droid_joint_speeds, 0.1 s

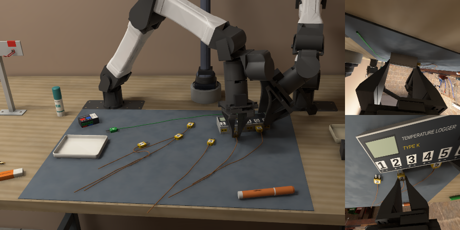R joints 63 37 77 54 104 49, 274 96 23, 31 7 -95, -22 98 0, 15. L joints 9 -45 162 39 42 -59, 188 178 25, 16 -78 -61, 98 20 0, 60. Camera 1244 88 585, -88 -14 -46, -13 99 -6

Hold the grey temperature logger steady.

[0.01, 0.01, 0.00, 0.00, 0.00, 0.07, 0.94, 0.00, 0.00, 0.00, 0.00, 0.00, 0.00, 0.34]
